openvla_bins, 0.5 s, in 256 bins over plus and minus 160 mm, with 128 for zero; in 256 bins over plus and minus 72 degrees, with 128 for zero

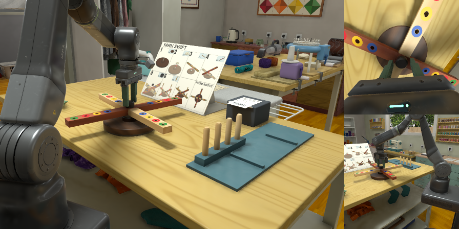R -155 -49 1077, -2 94 33, -37 30 -88, 47. Base. Camera 1399, 2 -94 -33

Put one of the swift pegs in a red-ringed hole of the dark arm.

167 110 73 127 116 118 87 128 128 128
